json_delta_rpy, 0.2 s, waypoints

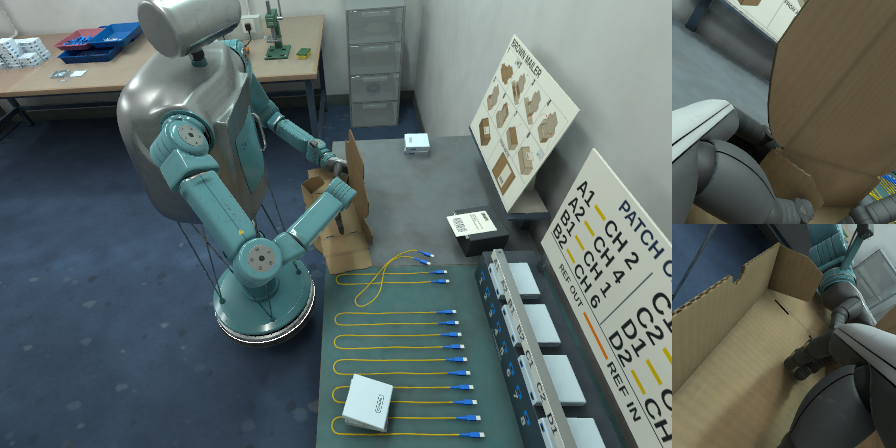R 392 -102 815, 8 3 -100, -14 99 2, 96, tips 15 -10 123, 21 106 124, 4 106 125. L 421 16 839, 7 -98 -16, -100 -7 0, 23, tips 15 -28 124, 22 -65 126, 4 -66 126. Base. Camera 456 -878 1621, -7 68 -73, 100 2 -7

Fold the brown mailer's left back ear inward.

{"right": {"position": {"x": -0.8, "y": -0.3, "z": -7.4}, "rotation": {"roll": -0.9, "pitch": 0.4, "yaw": -0.1}, "thumb": {"thumb_x": 0.9, "thumb_y": 2.6, "thumb_z": 0.1}, "index": {"index_x": 0.0, "index_y": -0.2, "index_z": 0.1}, "middle": {"middle_x": -0.8, "middle_y": 1.6, "middle_z": 0.9}}, "left": {"position": {"x": 0.5, "y": -0.1, "z": -0.3}, "grip": 0.21, "thumb": {"thumb_x": 1.0, "thumb_y": -2.0, "thumb_z": 0.0}, "index": {"index_x": 0.2, "index_y": 1.9, "index_z": -0.6}, "middle": {"middle_x": 0.0, "middle_y": -0.2, "middle_z": -0.1}}, "base": {"forward": -0.1, "left": 0.0, "turn_left": 0.0}}
